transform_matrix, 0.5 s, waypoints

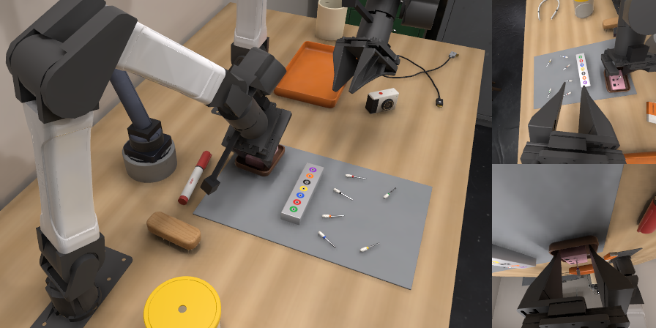R 190 79 21, 5 59 -81, -100 9 0, 51. L 323 148 182, 1 -74 -67, -92 27 -30, 30. Camera 443 -536 625, -30 67 -68, 91 41 0
right matrix: -0.070 -0.996 0.048 0.190 -0.804 0.085 0.589 0.079 -0.591 0.003 -0.807 0.021; gripper: 0.051
left matrix: -0.401 -0.916 0.006 0.323 -0.617 0.265 -0.741 0.148 0.677 -0.301 -0.672 0.182; gripper: 0.030

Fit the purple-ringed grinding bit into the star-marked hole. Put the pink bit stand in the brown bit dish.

right matrix: -0.070 -0.996 0.049 0.190 -0.804 0.085 0.589 0.077 -0.591 0.002 -0.807 0.032
left matrix: -0.399 -0.917 0.009 0.323 -0.624 0.264 -0.735 0.148 0.672 -0.299 -0.678 0.183
